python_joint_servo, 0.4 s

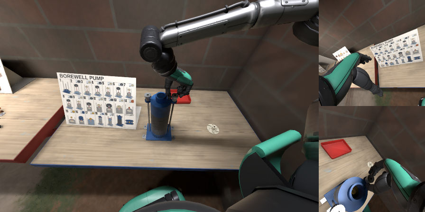R joints 136 40 -122 118 98 -106 154, 412 -209 1034, 0 0 -100, 6 -100 0, 30, tips 15 24 125, 23 69 125, 6 70 125, -10 40 66, -22 39 59. L joints 92 62 -40 120 79 -109 47, 426 248 1210, 0 0 -100, -100 0 0, 96, tips 15 12 123, 21 -106 124, 4 -106 125, -13 -107 122, -28 -104 102. Torso joints 254. Base. Head -20 40. Camera 129 -28 1308, 64 -26 -72, -34 -94 4
right.servo_j([2.368, 0.690, -2.124, 2.067, 1.713, -1.857, 2.685])
right.gripper.move(0.030)
right.move_thumb(0.015, 0.024, 0.125)
right.move_index(0.023, 0.069, 0.125)
right.move_middle(0.006, 0.070, 0.125)
right.move_ring(-0.010, 0.040, 0.066)
right.move_little(-0.022, 0.039, 0.059)
left.servo_j([1.605, 1.088, -0.691, 2.089, 1.386, -1.904, 0.825])
left.gripper.move(0.096)
left.move_thumb(0.015, 0.012, 0.123)
left.move_index(0.021, -0.106, 0.124)
left.move_middle(0.004, -0.106, 0.125)
left.move_ring(-0.013, -0.107, 0.122)
left.move_little(-0.028, -0.104, 0.102)
torso.move(0.254)
base.move(0.000, 0.000, 0.000)
head.move(-0.349, 0.699)

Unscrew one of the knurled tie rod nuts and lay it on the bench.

right.servo_j([2.363, 0.688, -2.121, 2.061, 1.718, -1.860, 2.680])
right.gripper.move(0.024)
right.move_thumb(0.015, 0.029, 0.125)
right.move_index(0.023, 0.065, 0.125)
right.move_middle(0.006, 0.066, 0.125)
right.move_little(-0.021, 0.039, 0.059)
left.servo_j([1.603, 1.089, -0.690, 2.089, 1.387, -1.903, 0.825])
